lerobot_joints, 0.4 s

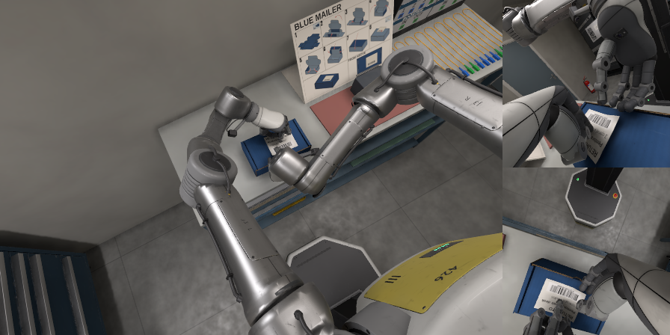R joints 73 18 -99 108 46 -83 -47, 549 42 977, 82 -23 -52, -48 21 -85, 17, tips 16 34 134, 25 66 135, 6 70 136, -11 67 131. L joints 73 21 -113 41 -11 74 54, 604 -2 954, -16 -21 -96, 60 75 -27, 0, tips 22 -47 87, 19 -50 134, 7 -47 81, -11 -43 71. Torso joints 893. Base. Camera 246 238 1786, 35 -11 -93, -47 -88 -7
{"right_j1.pos": 73.1, "right_j2.pos": 18.1, "right_j3.pos": -98.6, "right_j4.pos": 108.0, "right_j5.pos": 46.0, "right_j6.pos": -82.6, "right_j7.pos": -46.9, "right_grip.pos": 17, "right_thumb_x.pos": 15.9, "right_thumb_y.pos": 34.2, "right_thumb_z.pos": 134.2, "right_index_x.pos": 24.6, "right_index_y.pos": 65.6, "right_index_z.pos": 134.9, "right_middle_x.pos": 6.4, "right_middle_y.pos": 69.9, "right_middle_z.pos": 136.4, "right_ring_x.pos": -11.0, "right_ring_y.pos": 66.9, "right_ring_z.pos": 131.3, "left_j1.pos": 73.2, "left_j2.pos": 20.9, "left_j3.pos": -113.3, "left_j4.pos": 40.9, "left_j5.pos": -11.2, "left_j6.pos": 73.6, "left_j7.pos": 53.8, "left_grip.pos": 0, "left_thumb_x.pos": 22.4, "left_thumb_y.pos": -47.3, "left_thumb_z.pos": 86.7, "left_index_x.pos": 18.9, "left_index_y.pos": -50.0, "left_index_z.pos": 133.8, "left_middle_x.pos": 6.9, "left_middle_y.pos": -47.4, "left_middle_z.pos": 80.8, "left_ring_x.pos": -11.0, "left_ring_y.pos": -43.2, "left_ring_z.pos": 71.4, "t1.pos": 892.5, "forward.pos": 0.0, "left.pos": 0.0, "turn_left.pos": 0.0}

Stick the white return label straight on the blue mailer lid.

{"right_j1.pos": 73.1, "right_j2.pos": 17.5, "right_j3.pos": -98.5, "right_j4.pos": 108.4, "right_j5.pos": 46.1, "right_j6.pos": -83.3, "right_j7.pos": -46.2, "right_grip.pos": 16, "right_thumb_x.pos": 15.7, "right_thumb_y.pos": 34.4, "right_thumb_z.pos": 134.1, "right_index_x.pos": 24.7, "right_index_y.pos": 65.8, "right_index_z.pos": 134.9, "right_middle_x.pos": 6.4, "right_middle_y.pos": 66.9, "right_middle_z.pos": 135.4, "right_ring_x.pos": -11.0, "right_ring_y.pos": 66.1, "right_ring_z.pos": 131.4, "left_j1.pos": 72.7, "left_j2.pos": 20.4, "left_j3.pos": -113.6, "left_j4.pos": 39.9, "left_j5.pos": -11.3, "left_j6.pos": 73.6, "left_j7.pos": 53.4, "left_grip.pos": 0, "left_thumb_x.pos": 22.9, "left_thumb_y.pos": -47.3, "left_thumb_z.pos": 86.3, "left_index_x.pos": 17.8, "left_index_y.pos": -57.5, "left_index_z.pos": 136.0, "left_middle_x.pos": 7.0, "left_middle_y.pos": -47.4, "left_middle_z.pos": 80.8, "left_ring_x.pos": -11.0, "left_ring_y.pos": -43.2, "left_ring_z.pos": 71.3, "t1.pos": 892.0, "forward.pos": 0.0, "left.pos": 0.0, "turn_left.pos": 0.0}
